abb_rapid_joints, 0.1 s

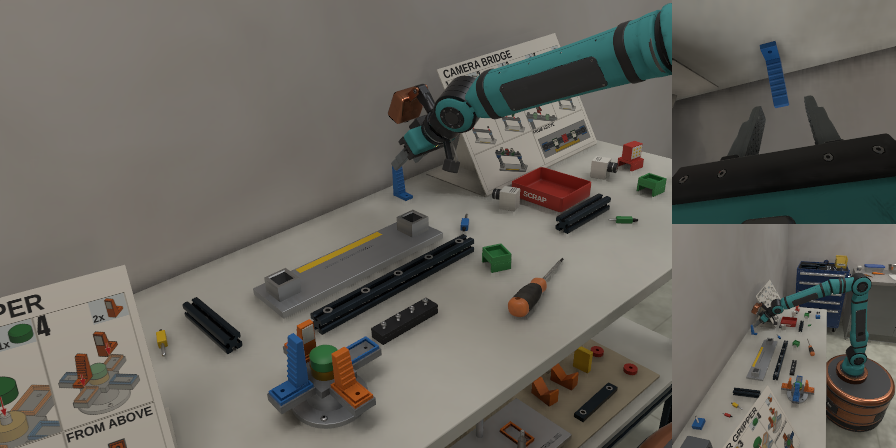R joints -12 6 106 -19 24 25, 843 135 100, 71 2 -70, -2 100 1, 48. Camera -116 944 620, 75 -47 -47, -57 -81 -9
MoveAbsJ [-11.9,6.2,106.1,-18.9,23.5,25.2], vmax, fine, tool0;
g_MoveTo 48.2;

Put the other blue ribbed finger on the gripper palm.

MoveAbsJ [-11.4,7.5,105.5,-21.0,22.7,27.2], vmax, fine, tool0;
